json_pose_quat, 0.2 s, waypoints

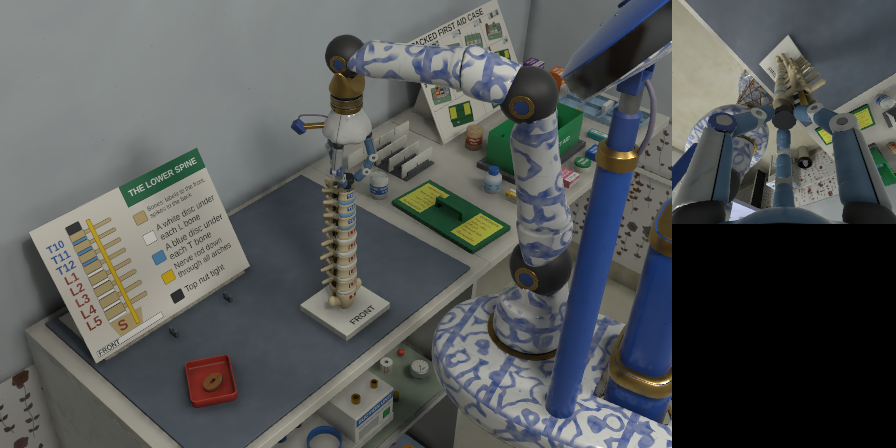R 449 45 1167, -1 0 -100, 15 -99 0, 26, tips 0 -21 147, 18 11 146, -18 10 146. Base. Camera -268 1214 2102, 43 -67 -61, -85 -53 -1
{"arm": {"position": [0.449, 0.045, 1.167], "rotation": [0.000, 0.997, 0.074, -0.004], "gripper": 0.026, "thumb": [0.000, -0.021, 0.147], "index": [0.018, 0.011, 0.146], "middle": [-0.018, 0.010, 0.146]}, "base": [0.000, 0.000, 0.000]}

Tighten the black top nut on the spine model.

{"arm": {"position": [0.449, 0.044, 1.167], "rotation": [0.000, 1.000, -0.018, -0.004], "gripper": 0.012, "thumb": [0.000, -0.021, 0.146], "index": [0.017, 0.010, 0.145], "middle": [-0.016, 0.011, 0.146]}, "base": [0.001, 0.000, 0.000]}
